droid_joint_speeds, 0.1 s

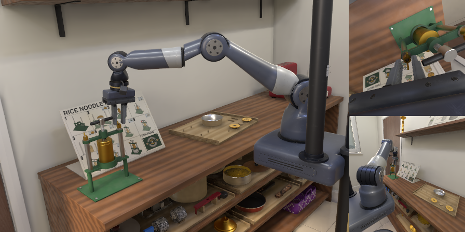R joints -46 65 25 0 83 53, 534 488 238, 8 9 -99, 12 99 10, 23. Torso joints 573. Base. Camera -468 1114 597, 71 -64 -29, -68 -73 -7

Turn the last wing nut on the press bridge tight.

[0.04, 0.08, 0.01, 0.19, -0.07, -0.24, 0.79, 0.000, 0.000, 0.000, 0.00]
